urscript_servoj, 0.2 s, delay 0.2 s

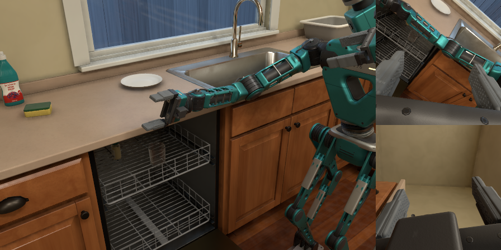R joints 63 18 -34 43 -58 6 -12, 811 -231 455, 96 24 14, -20 27 94, 94. L joints 75 46 -29 112 -65 72 13, 391 84 630, 15 -92 -36, -89 -29 36, 94. Torso joints 129. Camera 1230 576 859, -51 -74 -45, -82 58 -3
servoj([1.1039, 0.3124, -0.5848, 0.7555, -1.0052, 0.1035, -0.2043]) # right
rq_move(0) # right
servoj([1.3078, 0.8007, -0.5022, 1.9632, -1.1264, 1.2631, 0.2202]) # left
rq_move(0) # left
set_torso([0.129])

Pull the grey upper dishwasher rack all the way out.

servoj([0.9302, 0.1633, -0.4115, 0.8154, -0.9985, -0.1621, -0.2403]) # right
rq_move(109) # right
servoj([1.3070, 0.8005, -0.5017, 1.9630, -1.1259, 1.2628, 0.2196]) # left
